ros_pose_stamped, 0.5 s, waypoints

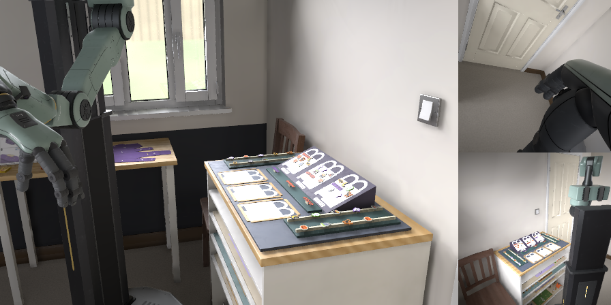R 361 -617 312, 0 0 -100, 100 0 0, 115, tips 19 -13 148, 27 125 149, 5 126 150, -16 126 145. Base. Camera 990 -1181 619, -38 88 -30, 92 39 -2
pose: {position: {x: 0.3611, y: -0.6174, z: 0.3122}, orientation: {x: 0.707, y: 0.707, z: 0.002, w: 0.000}}
gripper: {position: 0.1152}
thumb: {thumb_x: 0.0193, thumb_y: -0.0128, thumb_z: 0.1475}
index: {index_x: 0.0273, index_y: 0.1251, index_z: 0.1491}
middle: {middle_x: 0.0051, middle_y: 0.1257, middle_z: 0.1499}
ring: {ring_x: -0.0163, ring_y: 0.1261, ring_z: 0.1455}
base: {forward: 0.0000, left: 0.0000, turn_left: 0.000}

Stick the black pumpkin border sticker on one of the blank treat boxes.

pose: {position: {x: 0.3630, y: -0.6166, z: 0.3122}, orientation: {x: 0.707, y: 0.707, z: 0.000, w: 0.000}}
thumb: {thumb_x: 0.0193, thumb_y: -0.0128, thumb_z: 0.1476}
base: {forward: 0.0396, left: 0.0043, turn_left: 0.221}
